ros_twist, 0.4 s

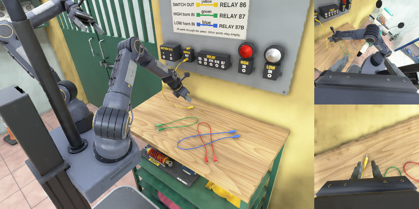R 642 -88 81, 47 -16 -87, -30 -95 1, 28. L 296 176 566, 3 -82 -58, -85 -32 41, 110. Base. Camera -221 -779 783, 56 63 -54, 68 -72 -13

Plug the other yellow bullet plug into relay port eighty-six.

right_twist: {linear: {x: 0.007, y: 0.000, z: -0.035}, angular: {x: 0.01, y: 0.00, z: -0.03}}
right_gripper: {position: 0.028}
left_twist: {linear: {x: 0.000, y: 0.000, z: 0.000}, angular: {x: 0.00, y: 0.00, z: 0.00}}
left_gripper: {position: 0.110}
cmd_vel: {linear: {x: 0.000, y: 0.000}, angular: {z: 0.000}}
